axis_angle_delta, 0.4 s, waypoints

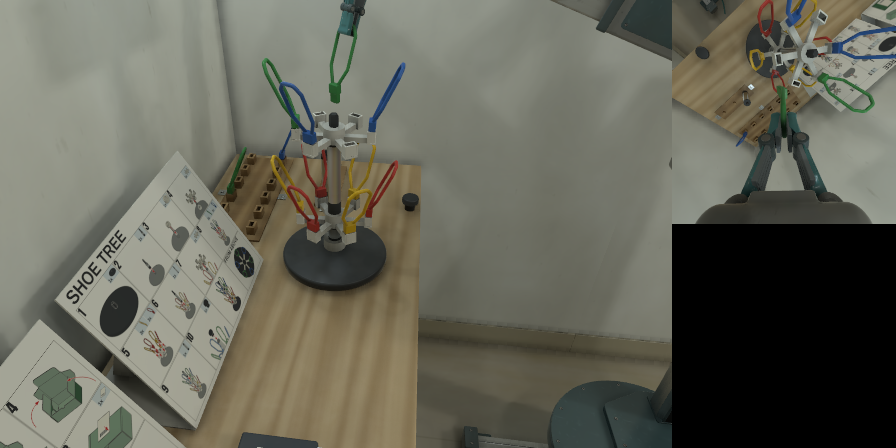R 776 -205 463, 20 29 -93, 53 77 35, 5. Base. Camera 652 834 749, 12 -80 -59, -99 -14 -1

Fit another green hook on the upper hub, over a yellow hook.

position: -4.3 3.7 0.3; rotation: 0.14 -0.09 0.99 6.2; gripper: 0.0
